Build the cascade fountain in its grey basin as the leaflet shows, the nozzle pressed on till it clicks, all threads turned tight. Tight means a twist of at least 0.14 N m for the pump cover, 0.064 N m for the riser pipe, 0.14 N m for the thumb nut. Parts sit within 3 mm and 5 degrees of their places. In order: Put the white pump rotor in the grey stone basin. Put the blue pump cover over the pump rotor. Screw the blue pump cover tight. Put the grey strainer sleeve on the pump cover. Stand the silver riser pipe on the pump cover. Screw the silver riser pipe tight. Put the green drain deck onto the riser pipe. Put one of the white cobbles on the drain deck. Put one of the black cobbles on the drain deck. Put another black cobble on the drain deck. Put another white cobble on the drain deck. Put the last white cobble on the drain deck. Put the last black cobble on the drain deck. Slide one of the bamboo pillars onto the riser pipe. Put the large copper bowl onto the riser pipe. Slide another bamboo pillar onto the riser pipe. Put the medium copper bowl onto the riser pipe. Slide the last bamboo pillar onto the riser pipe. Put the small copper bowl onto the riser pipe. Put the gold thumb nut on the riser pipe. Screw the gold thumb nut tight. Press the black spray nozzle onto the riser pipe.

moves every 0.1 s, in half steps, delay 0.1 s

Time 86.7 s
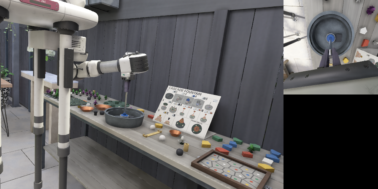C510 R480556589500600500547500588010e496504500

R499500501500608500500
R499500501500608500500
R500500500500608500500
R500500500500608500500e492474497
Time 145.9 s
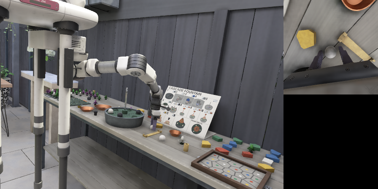C510 R530608564500600500514500401052e494506492

R500500500500500500460
R500500500500500500460
R500500500500500500465
hold
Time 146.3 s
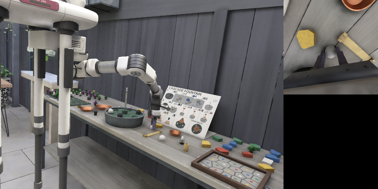C510 R530608564500600500514500401034e494506492

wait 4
R497478500
R494454500500504500500
R484430504500512500500
R469418508500520500500
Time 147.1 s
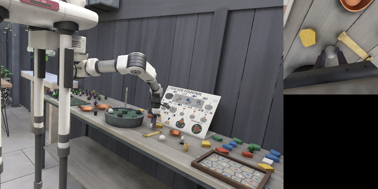C510 R529604564500600500513500401034e493504491

R452422514499528501500e482460484
R438436516500534503500e485486476
R426456519500536503500e490508473
R421472519500536500500e493502484
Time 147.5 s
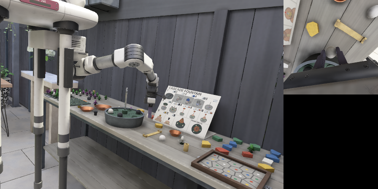C510 R520588566500600500494500400034e489496488

R415486522500536500500e497498494
R416496520499532501500e504514499
R438510516500524503500e507524499
R463522508501514501500
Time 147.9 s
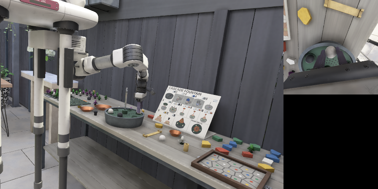C510 R505584570501600500472500404034e488497486

R484518504501508501500
hold
hold
hold
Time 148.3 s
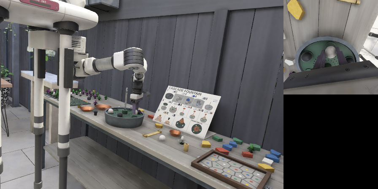C510 R498587572500600500463500407034e489499486

hold
R501512499
R501526499
R501530501
R501524501
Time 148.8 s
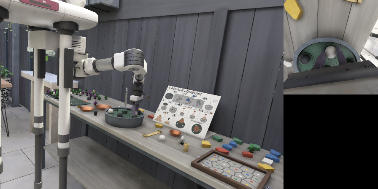C510 R498591571499600500463500407034e490501486

R500512500
R500504500
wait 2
R500502500500500500510
hold
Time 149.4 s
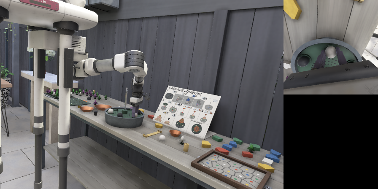C510 R498593572499600500463500407034e491502487

hold
hold
hold
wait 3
R503480497499498499500
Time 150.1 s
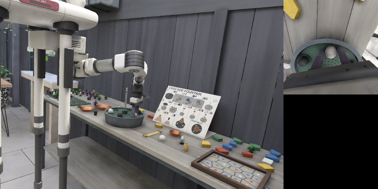C510 R498593572500600500463500407044e491502487

R509462492499496499500
R526462469500490500500
R546476447501484501500
R560494430500480500500
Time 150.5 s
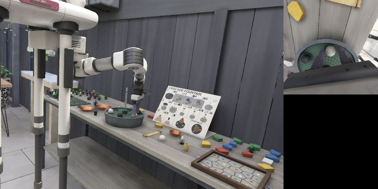C510 R499588570500600500465500406044e488499484

R566508424500476500508
R566514422500476500500
R566516422500476500500
R567514423500476497500
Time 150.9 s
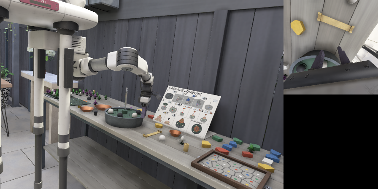C510 R514588554499600500482500402044e482501473

R567514423500476497500
R567516423499476499500
R567518423500476500500
R563520427500478500500
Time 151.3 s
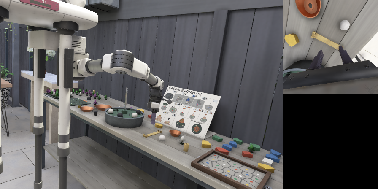C510 R528591537500600500499500400052e478505466

R556524434499480499500
R539530454499484499500
R523532475
R510520490
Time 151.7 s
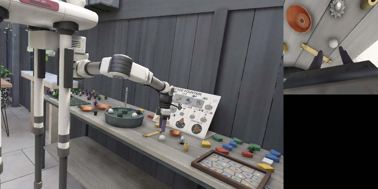C510 R539596524499600500513500401052e477510464

hold
hold
hold
hold
R500512497500498500500
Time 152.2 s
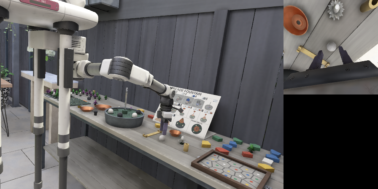C510 R540599523500600500514500401052e477511464

R503524494
R503534494
R503534497
R500530500
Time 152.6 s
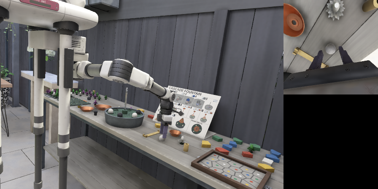C510 R540604522500600500515500401052e478513464

R499526501
R500516500
hold
hold
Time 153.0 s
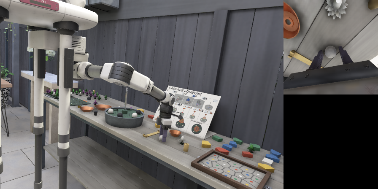C510 R540608522500600500515500401052e479516464

R500500500500500500460
R500500500500500500460
R500500500500500500460
R500500500500500500460
R500500500500500500490
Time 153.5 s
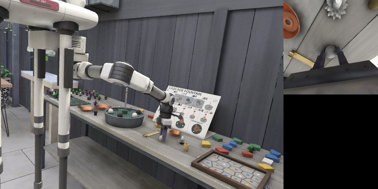C510 R540608522500600500515500401035e479516464

R500500500500500500490
R500500500500500500490
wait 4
R497476506
R491454514500498500500
R480442542500490500500
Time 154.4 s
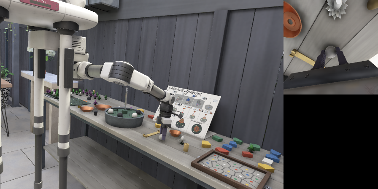C510 R540607522500600500515500401034e479516464

R465446570500482503500e511476517
R457454590500478503500
R454464596500476503500
R452470600500476503500
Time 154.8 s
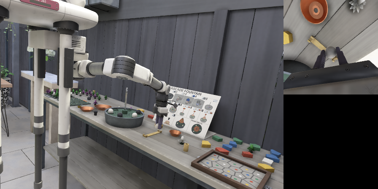C510 R533595537499600500527500404034e480510467

R452470600500476503500
R451470598499476501500
R451468598500474500500
R452468600500474500500
